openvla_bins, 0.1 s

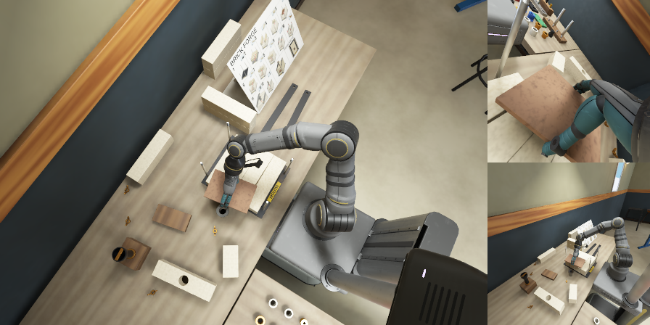R -46 104 1119, -3 30 95, -37 88 -29, 81, tips 13 -18 98, 18 101 97, 4 100 99. Base. Camera 1243, 0 -27 -96

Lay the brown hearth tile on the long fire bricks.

138 117 137 127 130 136 255 128 128 128 128 128 128 128 128 128 128 128 128
